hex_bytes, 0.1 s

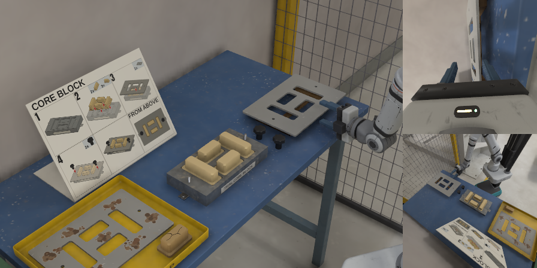R 388 1063 1548, -60 13 79, 10 99 -8, 60. Base. Camera 1124, 0 59 80, 100 1 0

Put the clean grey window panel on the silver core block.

800811862800800800740800800800
